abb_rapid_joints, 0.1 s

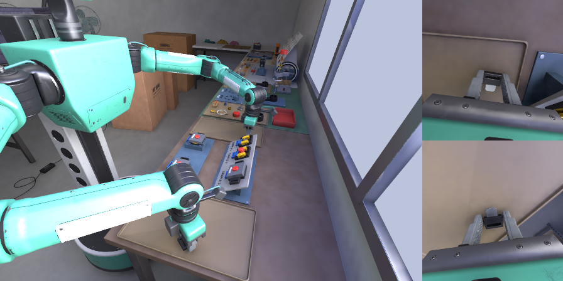R joints 80 54 -90 98 -98 83 -8, 594 -322 18, 0 0 -100, 80 -61 0, 39. L joints 80 36 -88 80 82 -84 39, 684 231 19, 0 0 -100, -8 -100 0, 33. Torso joints 565. Base. Camera 720 -558 521, -23 79 -57, 96 29 3
T_ROB_R: MoveAbsJ [79.5,54.4,-89.9,98.5,-97.6,82.6,-8.2], vmax, fine, tool0;
T_ROB_R: g_MoveTo 39.1;
T_ROB_L: MoveAbsJ [80.0,36.4,-88.0,79.9,82.5,-84.2,38.9], vmax, fine, tool0;
T_ROB_L: g_MoveTo 33.3;
Set_torso [564.7];
Set_base [0.0,0.0,0.0];

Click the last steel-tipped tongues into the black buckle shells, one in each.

T_ROB_R: g_MoveTo 48.1;
T_ROB_L: g_MoveTo 23.5;
